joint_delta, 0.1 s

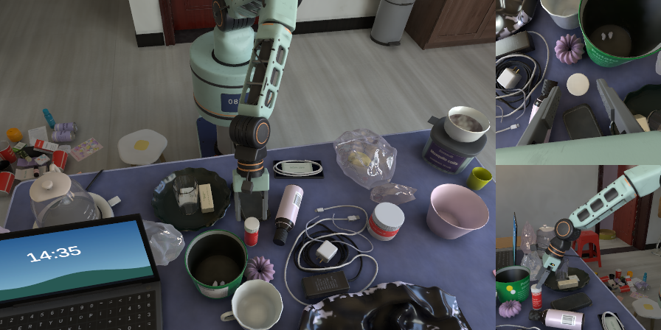R joints -14 52 -32 86 58 26 137, 768 -81 111, 50 -6 -87, -11 -99 0, 56. Torso joints 10. Camera 1266 -209 916, -64 14 -76, 19 98 2

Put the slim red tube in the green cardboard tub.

R516535520474514485490498
